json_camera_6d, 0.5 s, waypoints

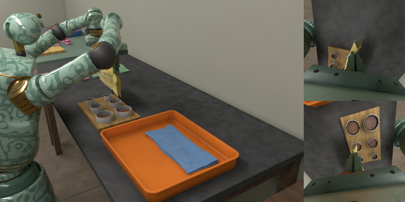R -162 -137 1276, 4 91 41, -87 23 -43, 2. L -276 -223 1474, 2 91 41, 88 -21 43, 2. Base. Camera 606, -4 -91 -41
{"right": {"position": [-0.162, -0.137, 1.276], "rotation": [0.483, 0.347, -0.804, -0.875, 0.230, -0.426], "gripper": 0.002}, "left": {"position": [-0.276, -0.223, 1.474], "rotation": [-0.475, -0.351, 0.807, 0.880, -0.207, 0.428], "gripper": 0.002}, "base": [0.000, 0.000, 0.000]}

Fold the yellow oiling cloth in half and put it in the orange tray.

{"right": {"position": [-0.162, -0.136, 1.275], "rotation": [0.484, 0.348, -0.803, -0.875, 0.231, -0.427], "gripper": 0.004}, "left": {"position": [-0.276, -0.223, 1.474], "rotation": [-0.476, -0.352, 0.806, 0.880, -0.207, 0.428], "gripper": 0.003}, "base": [-0.006, -0.150, -0.002]}
